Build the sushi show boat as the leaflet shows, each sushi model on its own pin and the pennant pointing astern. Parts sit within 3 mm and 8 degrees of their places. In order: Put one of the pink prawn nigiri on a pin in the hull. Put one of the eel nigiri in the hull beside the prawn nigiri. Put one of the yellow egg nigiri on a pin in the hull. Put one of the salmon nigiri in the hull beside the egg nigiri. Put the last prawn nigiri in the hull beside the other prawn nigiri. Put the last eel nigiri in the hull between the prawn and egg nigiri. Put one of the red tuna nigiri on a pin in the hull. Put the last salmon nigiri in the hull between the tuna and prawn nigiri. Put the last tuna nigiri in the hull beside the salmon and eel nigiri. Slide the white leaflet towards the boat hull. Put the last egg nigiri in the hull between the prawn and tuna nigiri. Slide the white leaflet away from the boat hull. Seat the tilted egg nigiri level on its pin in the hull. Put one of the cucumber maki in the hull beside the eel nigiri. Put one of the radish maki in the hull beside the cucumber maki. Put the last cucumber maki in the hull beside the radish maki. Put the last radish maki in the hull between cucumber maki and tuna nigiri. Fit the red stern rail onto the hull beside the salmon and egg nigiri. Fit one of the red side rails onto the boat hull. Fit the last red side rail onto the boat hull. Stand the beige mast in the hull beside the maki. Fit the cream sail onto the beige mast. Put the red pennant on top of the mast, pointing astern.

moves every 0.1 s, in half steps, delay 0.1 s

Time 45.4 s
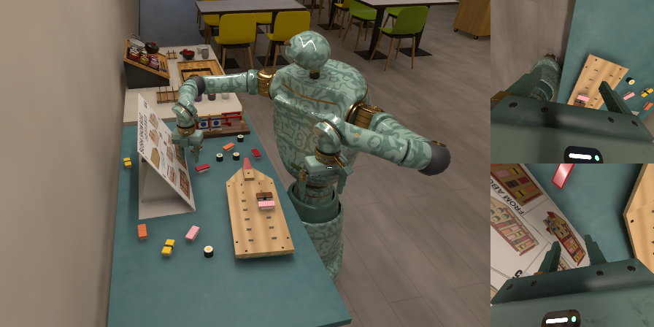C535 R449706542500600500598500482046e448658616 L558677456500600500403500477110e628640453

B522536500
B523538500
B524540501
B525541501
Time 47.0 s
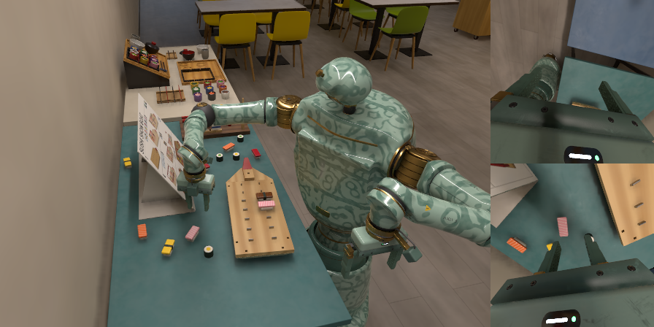C535 R464706473500600500599500483046e463658547 L574677388500600501403500477110e644640384

B506510500
hold
hold
hold
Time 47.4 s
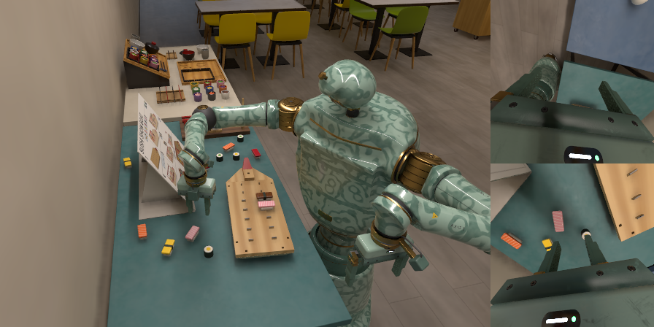C535 R465706469500600500599500483046e464658542 L575677384500600501403500477110e645640379

hold
hold
hold
hold
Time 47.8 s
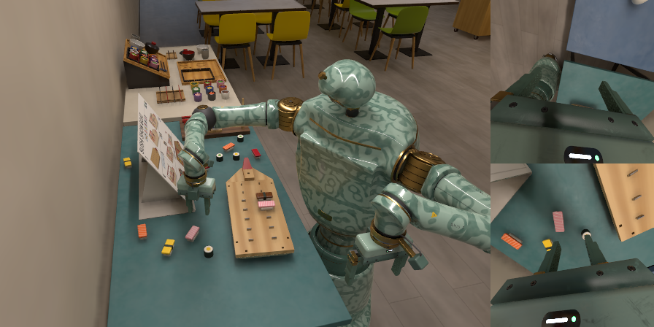C535 R465706469500600500599500483046e464658542 L575677384500600501403500477110e645640379

R492484499
R478470495
R450476486
R423494480
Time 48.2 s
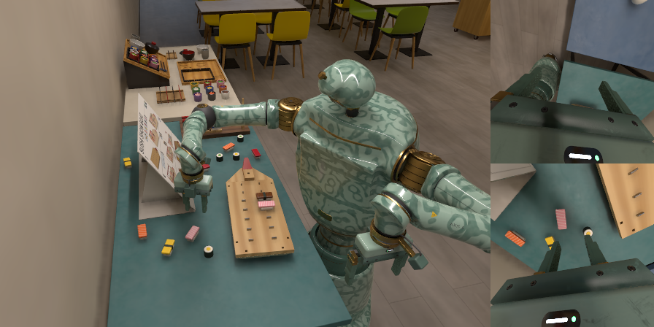C535 R462702468500600500599500483046e464657541 L575677384500600501403500477110e645640379

R410522478
R410544478499498502500
R422566482
R435580486
